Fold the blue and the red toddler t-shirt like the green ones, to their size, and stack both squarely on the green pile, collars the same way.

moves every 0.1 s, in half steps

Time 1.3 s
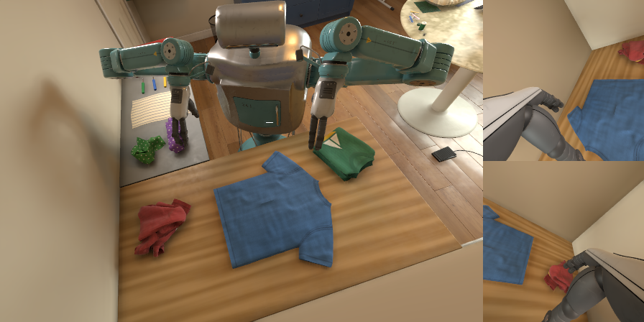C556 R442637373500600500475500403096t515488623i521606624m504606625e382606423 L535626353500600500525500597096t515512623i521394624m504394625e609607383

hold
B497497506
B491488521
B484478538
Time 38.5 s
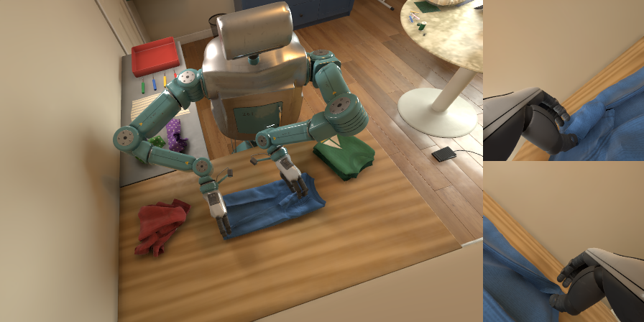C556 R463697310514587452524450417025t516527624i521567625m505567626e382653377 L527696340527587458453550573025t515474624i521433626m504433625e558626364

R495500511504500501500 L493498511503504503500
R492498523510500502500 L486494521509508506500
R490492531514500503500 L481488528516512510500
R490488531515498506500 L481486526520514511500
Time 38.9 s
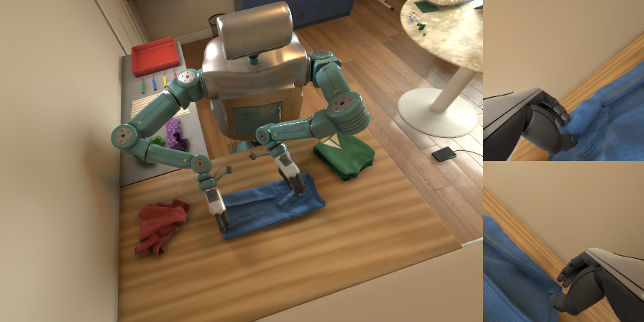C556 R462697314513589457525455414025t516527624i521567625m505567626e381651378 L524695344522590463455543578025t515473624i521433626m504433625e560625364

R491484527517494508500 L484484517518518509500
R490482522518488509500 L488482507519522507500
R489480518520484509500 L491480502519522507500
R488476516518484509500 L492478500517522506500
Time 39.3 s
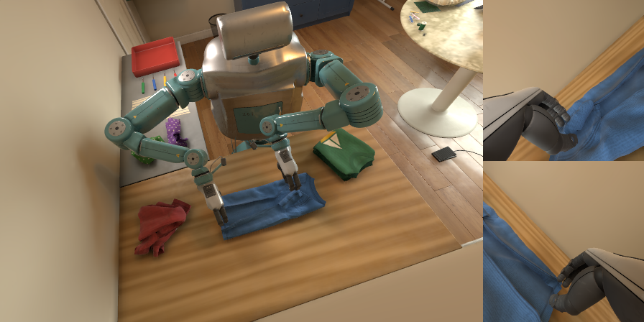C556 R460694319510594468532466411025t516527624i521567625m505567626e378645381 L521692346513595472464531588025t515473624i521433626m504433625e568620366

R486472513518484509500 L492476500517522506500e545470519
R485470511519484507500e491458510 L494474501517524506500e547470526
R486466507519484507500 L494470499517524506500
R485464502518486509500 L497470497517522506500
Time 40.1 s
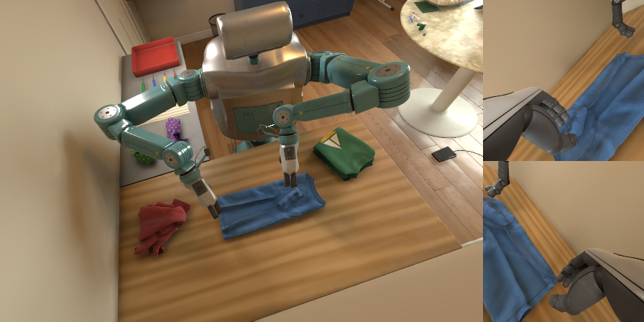C556 R455682323505600492552491415025t516527624i521567625m505567626e376633383 L518682347501600492489509599025t515473624i521433626m504433625e584612374

hold
hold
L502502492504496501500
L506502485510490502500
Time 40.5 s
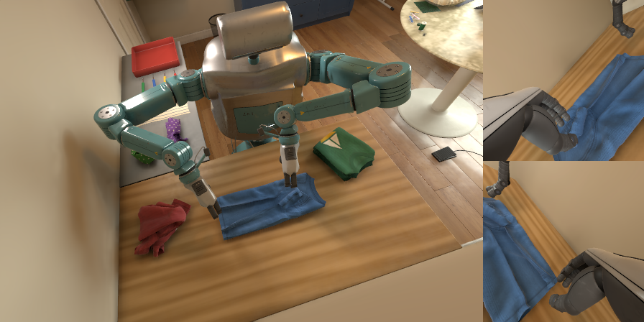C556 R455682323505600492552491415025t516527624i521567625m505567626e376633383 L518682346501600493489507599025t515473624i521433626m504433625e585612374

L510502476516484504500
L511504472517482506500
L512508470519482507500
L511510472519480507500
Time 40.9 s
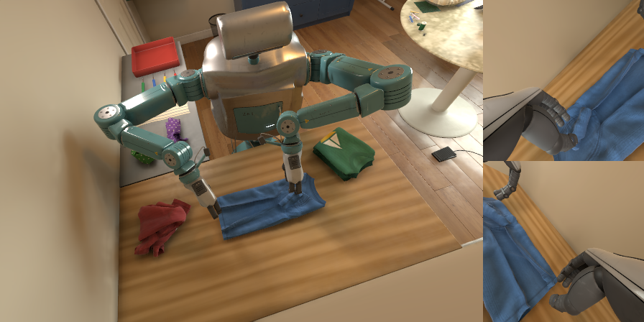C556 R455682323505600492551491415025t516527624i521567625m505567626e376633383 L520683342498600503478497598025t515473624i521433626m504433625e586614374

L511512474519480507500
L508514475519480507500e495508495
L510514478519482507500
L507516481519482507500
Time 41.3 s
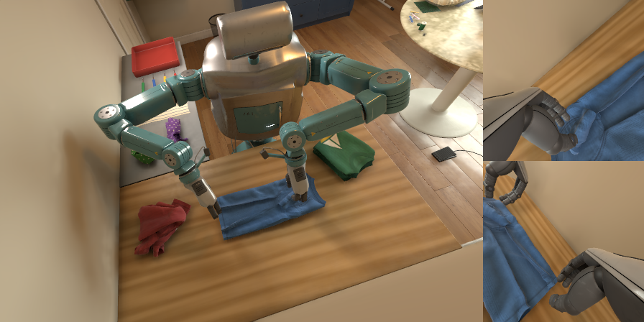C556 R455682323505600492551491415025t516527624i521567625m505567626e376633383 L522686336491598518463479591025t515473624i521433626m504433625e586617372

L508518483519480507500
L506520483519480507500
L506528485518482509500
L504534491516484510500
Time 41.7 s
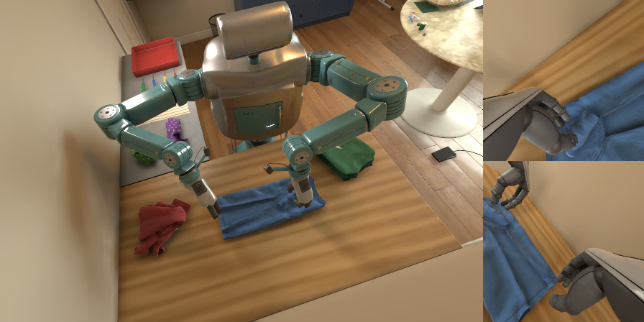C556 R455682323505600492551491415025t516527624i521567625m505567626e376633383 L523690333482594531453465581025t515473624i521433626m504433625e585622371

L497534503513488507500
L488526516507492504500
L478514530
L474506539
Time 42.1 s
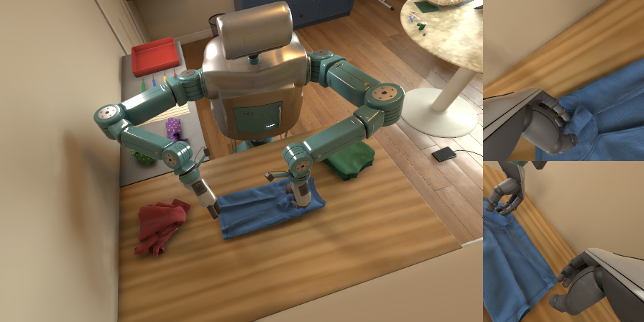C556 R455682323505600492552491415025t516527624i521567625m505567626e376633383 L521696335477591535449458575025t515473624i521433626m504433625e584626369

L473500543
L471498542e486488497
L472500540
L472498536500502500500
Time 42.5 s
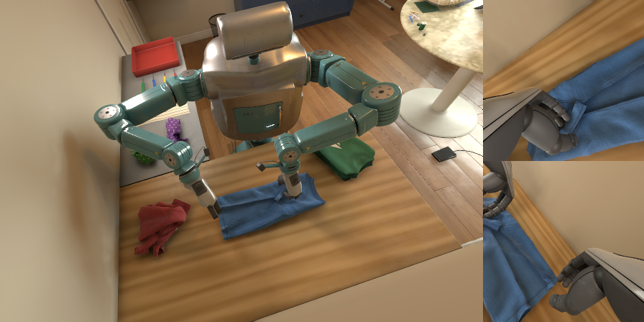C556 R455682323505600492552491415025t516527624i521567625m505567626e376633383 L515696345477591535449458575025t515473624i521433626m504433625e581624369

L474486529495508497500
L476476521487516493500
L478470513485522492500
L482466506485524492500
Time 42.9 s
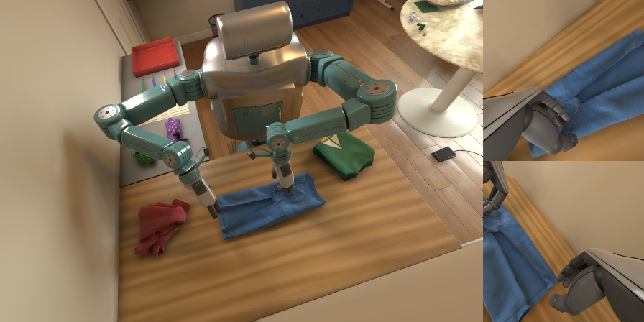C556 R455682323505600492551491415025t516527624i521567625m505567626e376633383 L510692350484594530456466583025t515473624i521433626m504433625e577620368

L484470500485524492500
L484474498487524495500
L485478494488526497500
L485478492488526497500
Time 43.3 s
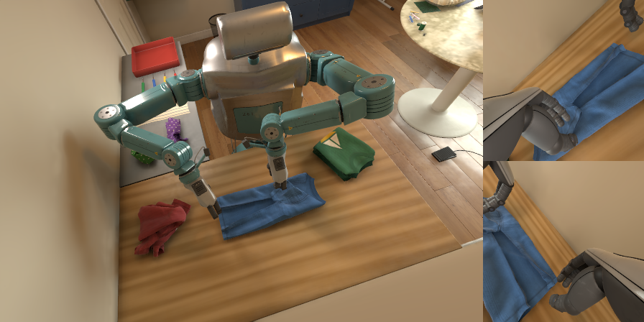C556 R455682323505600492551491415025t516527624i521567625m505567626e376633383 L507686349492597522471476593025t515473624i521433626m504433625e575616369

L486480490488526497500e495482505
L486484488489524495500
L490488489491518496500
L492494492494514499500
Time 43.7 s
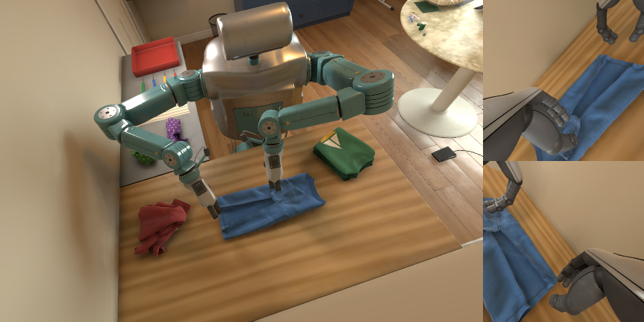C556 R455682323505600492552491415025t516527624i521567625m505567626e376633383 L505683347498599516486484598025t515473624i521433626m504433625e573613369

L495496495
hold
hold
L500500500498500500500
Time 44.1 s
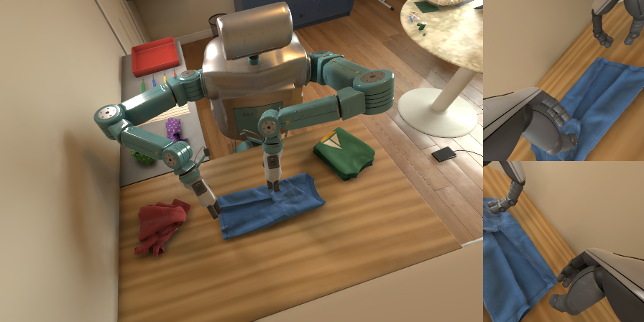C556 R455682323505600492551491415025t516527624i521567625m505567626e376633383 L504682346499599514489486598025t515473624i521433626m504433625e573613370

hold
L500502500500500500500
R500500500500498500500t500497500i500503500m500503499 L500502498t500503500i500497500m500497500
R499500504500492500500t500496500i500504500m500504499 L495500488498506500500t500504500i500496500m500496500
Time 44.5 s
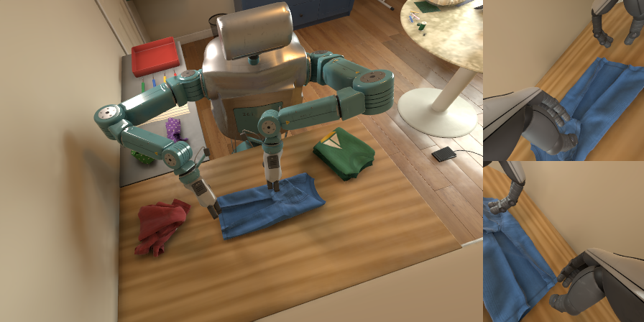C556 R455682323505600492552491415026t516526624i521567625m505567625e376633383 L504682346499599514490486598026t515474624i521433626m504433625e573613369

R498500508502486500500m500504500 L485500478496514501500
R497500512502478500500 L475500469495524503500m500498500
R497500514500470500500t500499500 L470500462495530503500
R495500513500468502500 L469500459493532502500
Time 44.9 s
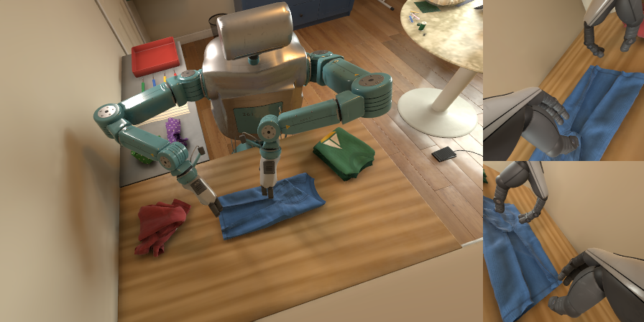C556 R454682325505600494564492424033t515523624i521571625m504571625e374634385 L499682340500599511505489599033t515477624i521429626m504429625e572615368

R495500513500468502500 L469500459491532502500
R497500514502468500500 L468500461491532502500e489508495
R497500514502468500500 L468500461493532502500
R495500511500468500500 L468500463493532502500
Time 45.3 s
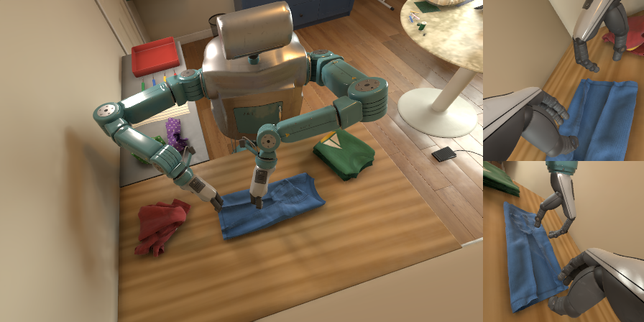C556 R453682328506600496580493441033t515523624i521571625m504571625e373634387 L492682331500600506529495596033t515477624i521429626m504429625e570617367

R495502511501468502500 L467500465493530502500
R495502511501468502500 L467498465491530502500
R498500510500468502500 L467500467491532502500
R498500508500468500500 L468500470493532504500
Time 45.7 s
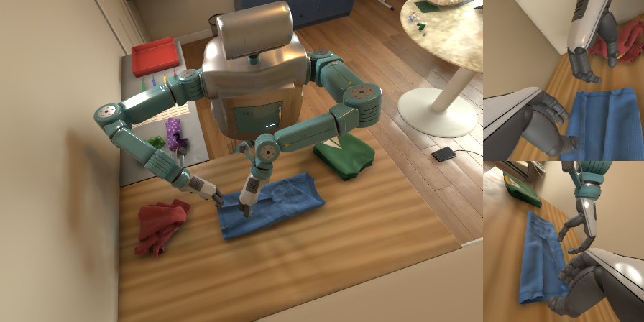C556 R453682330506600497592494461033t515523624i521571625m504571625e373635386 L485682324500600500550500587033t515477624i521429626m504429625e567621366

R498502508502468500500e509498488 L468500471493532502500
R498504508501470502500 L465502473496532499500
R500504508500470502500 L462504472500532498500
R502508509500472500500 L460508470502532499500
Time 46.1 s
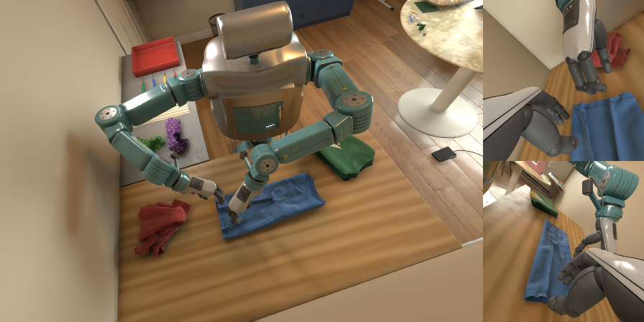C556 R452683332505600499598495483033t515523624i521571625m504571625e375636384 L478683318499600498569502573033t515477624i521429626m504429625e562626364

R504512509500472500500 L461512468503532497500
R508516510500472500500 L460516470501532496500
R508518508500474500500 L460520472501532496500
R508522508500474500500 L463524474501534496500
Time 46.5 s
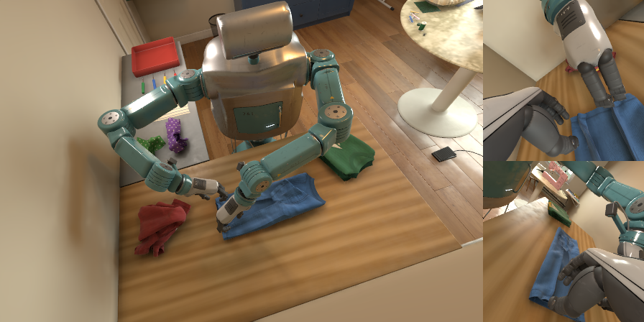C556 R454686334505600500600495503033t515523624i521571625m504571625e377638381 L469686312501600500584499555033t515477624i521429626m504429625e549634363

R509524506500474500500 L468526480501534494500
R509528504500472500500 L477528484501532496500
R507530504500474500500 L484532488501530496500
R505544503500482500500e516512483 L491546494500522498500
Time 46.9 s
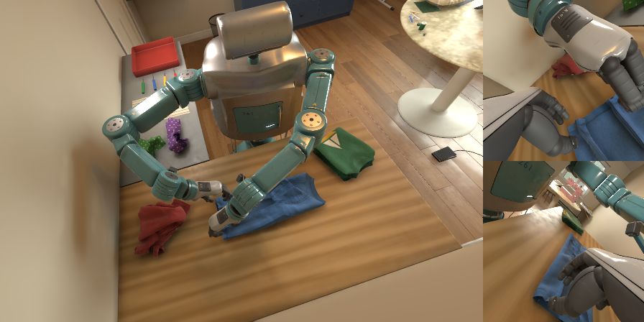C556 R456692335505600501597495523033t515523624i521571625m504571625e381641377 L464692309504600502594495534033t515477624i521429626m504429625e533641366

R503554503500490500500 L494556499500512498500
R504546501500494500500 L499548498
R500532500 L500532498498502500500
R500516500 L500516498
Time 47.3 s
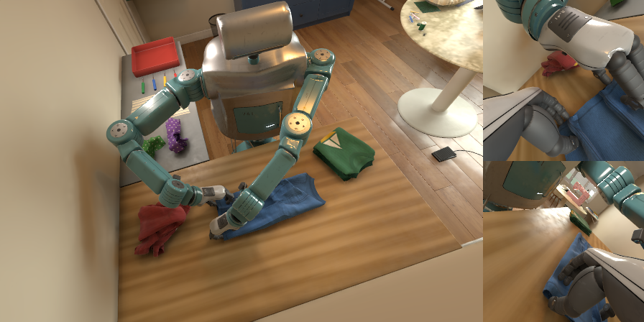C556 R456701336505600501596494528033t515523624i521571625m504571625e383644375 L463701309505600501596495528033t515477624i521429626m504429625e526646369

R500506500
hold
hold
Rm499500500 Li500501500m500501500
R500506500t500505500i500495500m500495500 L502504499t500495500i500506500m500505500
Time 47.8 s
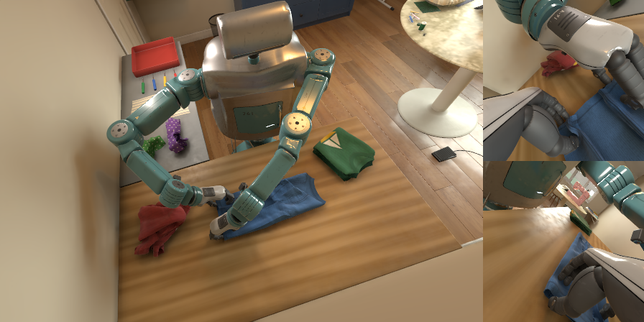C556 R456701336506600501596494528033t515523624i521570625m504571625e383644375 L463701309505600501596495528033t515478624i521430626m504430625e525646370

R502506500 L504504499
R504506501i500495500 L506504499i500506500m500505500
R504506501t500504500i500495500m500495500 L506504499t500495500i500506500m500505500
R504506501t500504500i500495500 L506504499i500506500m500505500
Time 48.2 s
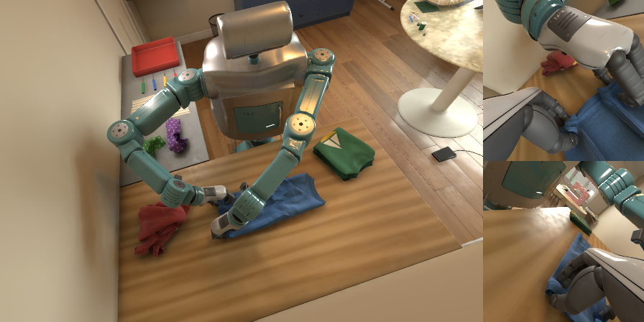C556 R457701336506600501596494528021t515528624i521565625m504564625e383644375 L464701309505600501596495528021t516473624i521438626m504436625e528647368

R504506501t500504500i500495500m500496500 L506504499t500496500i500506500m500505500
R504506501t500504500i500495500m500496500 L506504499t499495500i500507500m500505500
R502506500t500504500i500494500m500496500 L506506501t499495500i500507500m500505500
R502506500t500504500i500494500m500496500 L506506499t499495500i500508499m500505500
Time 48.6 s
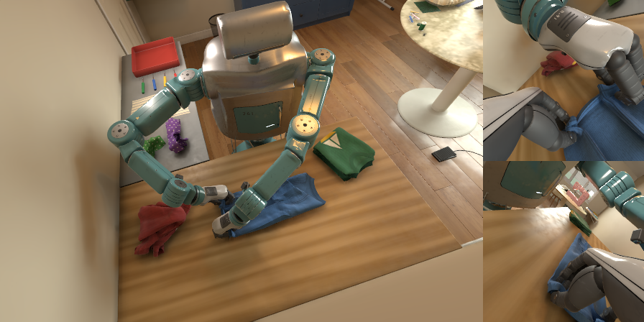C556 R458701336506600501596494528012t515532624i521559626m504560625e383644375 L465701309505600501596495528011t515469625i521444627m504442626e531647367

R504506501t500505500i500493499m500496500 L506506499t500494500i500508499m500506500
R504506501t500505500i500493499m500496500 L506506499t500494499i500508498m500506499
R502506500t500506499i500493499m500496500 L508506500t500498499m500506499
R502506500t500506500i500494500m500496501 L508506500i499504499m500506499
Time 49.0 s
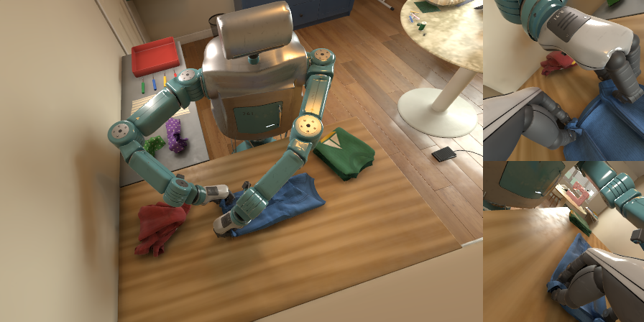C556 R459701336506600501596494528004t515536625i521554626m504555625e384644374 L466701309505600501596495528005t515468625i522447626m504447626e533647366

R502506500t500506499i500497499m500496500 L506506499m500506500
R501508502t500502499i500499499m500495500 L504506499t500492498i499507497m500503498
Rm500494500 Lt502476492i498517493m501507496
Rt500504499i500499500m500499500 Lt504463483i497526487m501511492
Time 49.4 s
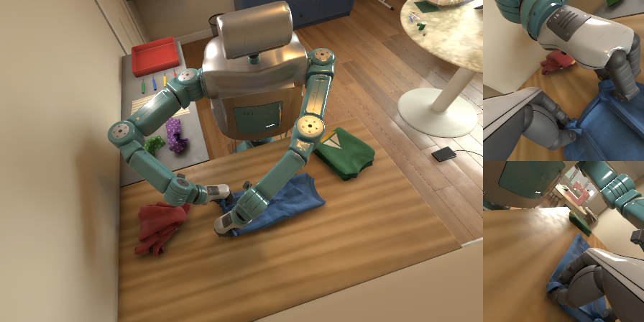C556 R460701337506600501596494528003t515534625i521553625m504551626e384644374 L466701310505600501596495528003t515467624i520448626m504449626e534647366

Rt501519494i499490496m500496497 Lt505459480i497529485m501513492
Rt503533486i498481491m500492494 Li498529484
Rt505541478i497474486m501488493 Lm501513492
Lt505459479i496529484m501514492
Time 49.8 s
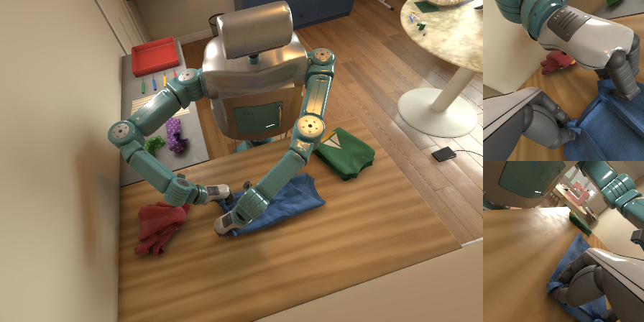C556 R460701337506600501596494528000t516537625i522552626m506551624e384644374 L466701309505600501596495528001t515466624i521448626m505450625e534647366

hold
Lt505460479
R500504502501500502500 L502504499
R503494503501500504500 L506492501499500504500
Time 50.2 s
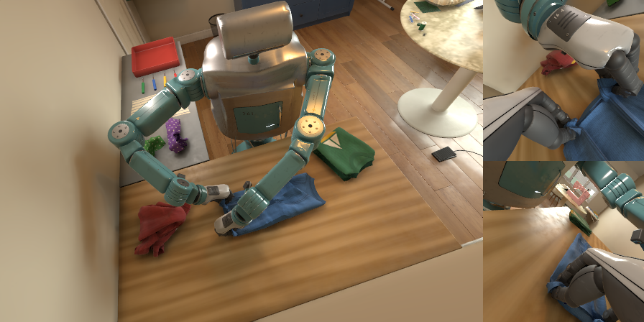C556 R460701337505600501596495528000t516537625i522552626m508551625e384644374 L466701309505600501596495528001t516466624i522448626m506450625e535647366

R509480504498500508500 L512478503498500508500
R517460506497500512500 L519460505497500512500
R525448508497500514500e518460484 L527448507497500514500
R531448510497500514500i497475486 L533446508497500514500
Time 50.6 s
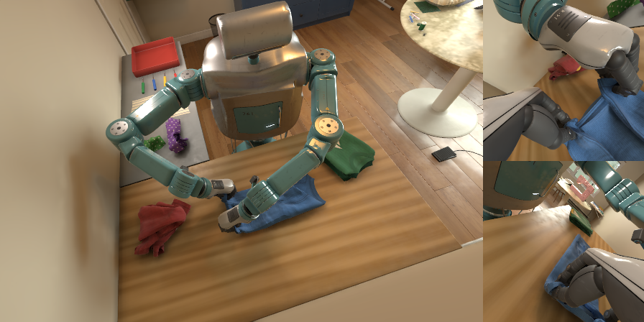C556 R464693338497600499596504528000t516537625i522552626m508551625e386639372 L471692310497600499596504528001t516465624i522448626m506449626e547645363

R534450511497500514500 L536450511497500514500
R540452512497500512500 L540454512497500512500
R543454511496500509500 L545456511497500512500
R544460513496500509500t505540478 L546460513497500512500e567488504
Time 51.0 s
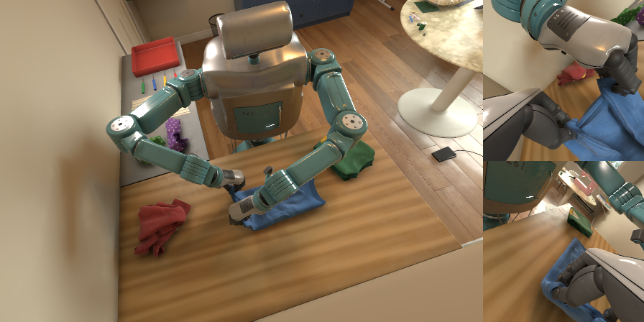C556 R472683340488599496595512528000t516537625i521552625m508551624e393632367 L479683313488599496595513528001t516465624i522448626m506449626e562643363

R548466516497500512500 L546466515497500512500e566490508
R550470514497500512500 L550470514497500512500
R550474514497500512500e552462480 L552472515497500514500
R554476515498500510500 L553478517497502514500
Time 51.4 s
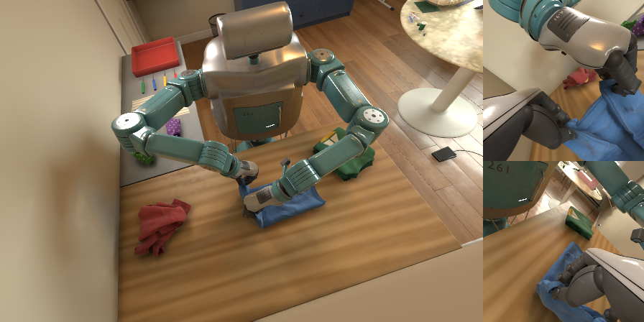C556 R482676343480598494594521528000t516537625i521552625m508551624e402625362 L489676316479597493593522527001t516465624i522448626m506449626e577642366

R556478516498500510500 L555480518497502514500
R558480516496500509500 L560482517497500514500
R557484518495500511500 L558486516497500512500
R548490516498500510500 L548490516498500510500
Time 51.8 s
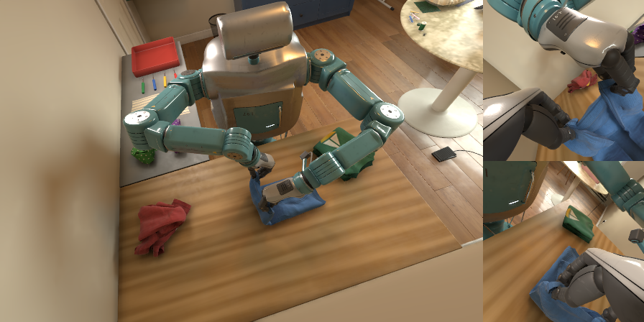C556 R494672346472596492592529527000t516537625i521552625m508551624e416619359 L501672319470595491591531527001t516465624i522448626m506449626e591646372

R534494511499500506500 L533494510498500508500e534504521
R517498504 L517500504
L506500501
hold
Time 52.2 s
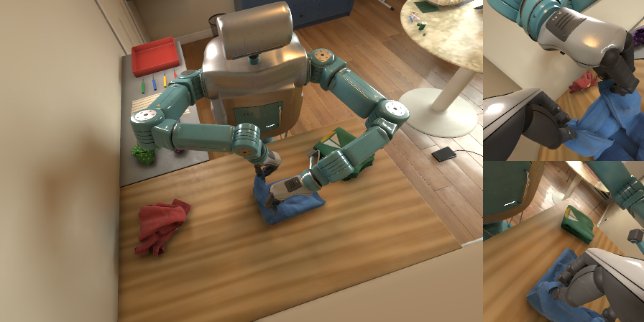C556 R497672347470595491591531527000t516537625i521552625m508551624e421617358 L504672320467594490590534526001t516465624i522448626m506449626e596646375

hold
hold
R512496503500500502500 L512494503499500504500
R525490508499500504500e529482501 L525490506499500506500
R538486512499500506500 L541488510498500510500
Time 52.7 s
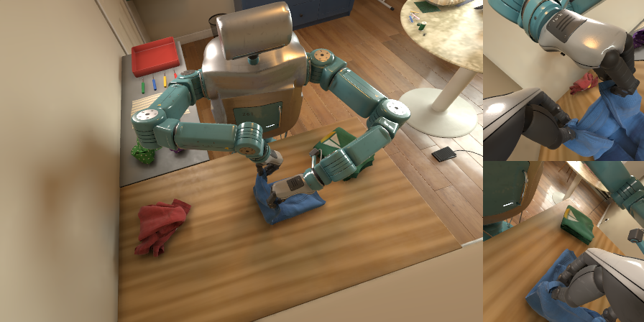C556 R500671348469595491591532527000t516537625i521552625m508551624e424616358 L507671321466593490590536526001t516465624i522448626m506449626e598647376

R546486513496500507500 L546488513497502512500
R548490514496500507500 L548492514497500512500
R548496514498500508500 L548498514495500511500
R548506514498500508500 L548506514495500511500
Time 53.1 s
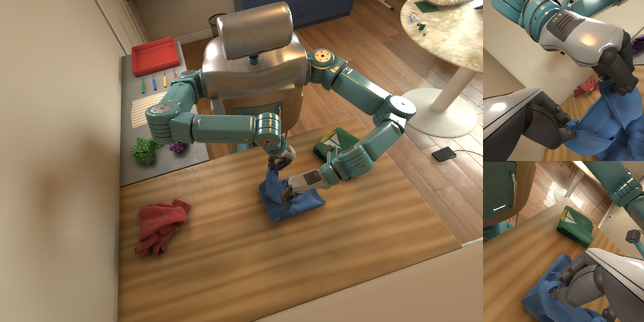C556 R509669350464593490589537526000t516537625i521552625m508551624e436613358 L516669323458590487586544525001t516465624i522448626m506449626e606651383

R548516514498500508500 L548516514498500510500
R546526513496500507500e560500507 L548524514498500510500
R544530513496500507500 L546530513497502512500
R542532512497500505500e551522502 L542534512497502512500
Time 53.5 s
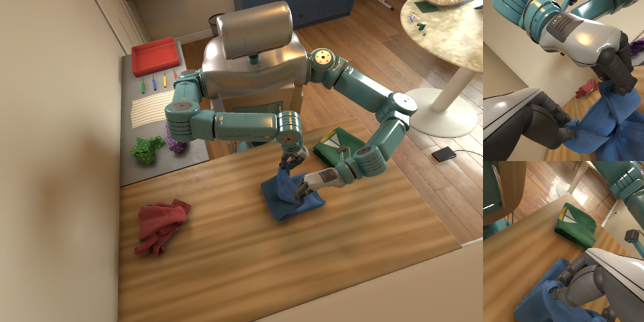C556 R519673353459590488587543525000t516537625i521551625m508551624e448613359 L526673326451586485583551524001t516465624i522448626m506449626e613657392

R538536512499500506500e546536499 L538538512498500510500
R535538509499500506500e546542499 L535538509498500510500
R533538510499500506500e541544500 L533540510498500510500e513520532
R531542510497500505500e541548502 L531546510498500510500
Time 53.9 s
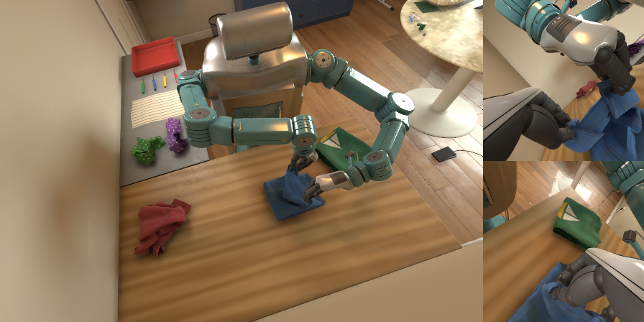C556 R527681355454588487585547525000t516537625i521551625m508551624e458622358 L534681328445582484579558523001t516465624i522448626m506449626e616662399

R527546509497500505500e534546504 L527546509498500510500
R525548508499500506500e533548506 L523548508498500508500
R521546507499500506500e531548508 L521546507498500508500
R515538506497500503500e523540506 L516538504499500506500
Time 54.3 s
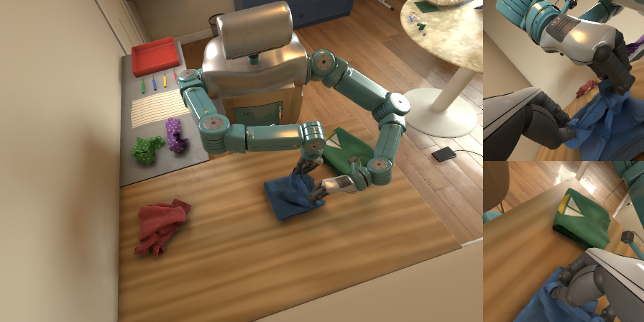C556 R532691357451586486582551524000t516537625i521551625m508551624e466632360 L539691330440578482575563522001t516465624i522448626m506449626e617668404

R510526502497500503500e517528504 L510528502
R504514501 L504514501
hold
L500500500
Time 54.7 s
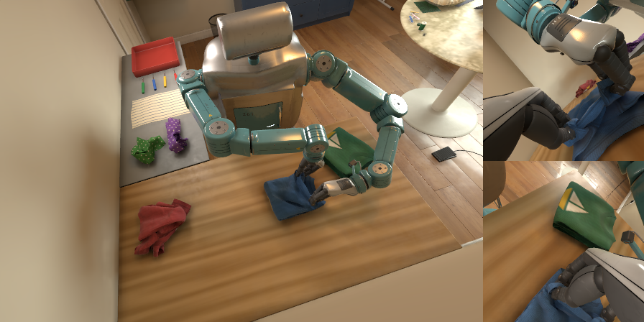C556 R533695357449585485582553523000t516537625i521551625m508551624e468636360 L540694330439577482574564522001t516465624i522448626m506449626e617670405

L500500500500500502500
hold
hold
hold
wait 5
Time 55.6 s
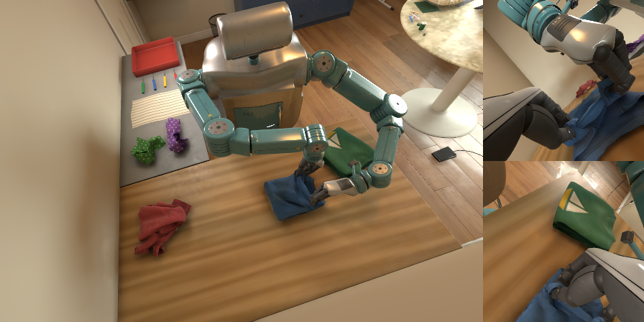C556 R533694357449585485582553523000t516537625i521551625m508551624e468636360 L540694330438577482573564522001t516465624i522448626m506449626e617670406

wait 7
R500502500t504539479i498477487m497490494 L500502500t504463482i496529485m499514492
Rt502526488i499488493m497497497 Lt502475489i498516492m499505495
R502502500t500504497i500505499m497509500 L500504500t500496497i499496499m498492498
R502502500t500490500i500514500m497515501 Lt500508500i501485500m499486499
